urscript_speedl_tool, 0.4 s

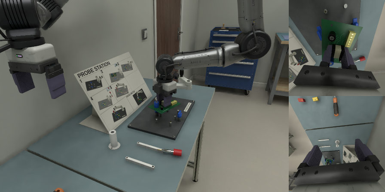R -256 177 421, 0 100 0, -93 0 37, 94. L 71 404 754, -2 100 -1, 66 1 -75, 29. Base. Camera 523, -2 44 90, 100 4 0

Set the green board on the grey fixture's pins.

speedl(in_tool([0.000, 0.000, 0.000, 0.00, 0.00, 0.00]), a=5) # right
rq_move(0) # right
speedl(in_tool([0.061, -0.009, 0.054, -0.02, 0.05, -0.82]), a=5) # left
rq_move(252) # left
set_base([0.000, 0.000, 0.000])
